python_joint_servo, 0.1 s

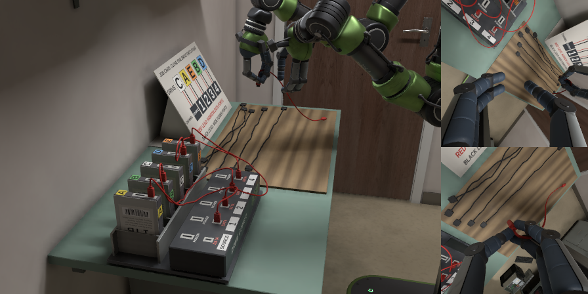R joints -29 29 89 4 -96 159, 566 23 267, -14 -28 -95, -63 -71 30, 0, tips 0 -8 144, 12 7 147, -12 -3 143. L joints 22 -1 133 59 -98 130, 468 221 323, 27 -27 -92, 52 -77 37, 31, tips 0 25 146, 12 -24 147, -12 -23 147. Torso joints 785. Base. Camera 327 1383 690, 23 -87 -43, -97 -25 -2
right.servo_j([-0.504, 0.515, 1.559, 0.064, -1.682, 2.774])
right.gripper.move(0.000)
right.move_thumb(0.000, -0.008, 0.144)
right.move_index(0.012, 0.007, 0.147)
right.move_middle(-0.012, -0.003, 0.143)
left.servo_j([0.386, -0.016, 2.324, 1.036, -1.707, 2.260])
left.gripper.move(0.031)
left.move_thumb(0.000, 0.025, 0.146)
left.move_index(0.012, -0.024, 0.147)
left.move_middle(-0.012, -0.023, 0.147)
torso.move(0.785)
base.move(0.000, 0.000, 0.000)

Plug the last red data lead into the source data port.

right.servo_j([-0.506, 0.516, 1.557, 0.062, -1.682, 2.775])
right.move_thumb(0.000, 0.008, 0.136)
right.move_index(0.012, -0.010, 0.139)
right.move_middle(-0.012, -0.010, 0.139)
left.servo_j([0.389, -0.017, 2.324, 1.039, -1.709, 2.259])
left.gripper.move(0.032)
left.move_middle(-0.012, -0.024, 0.147)
base.move(0.000, 0.035, -0.001)
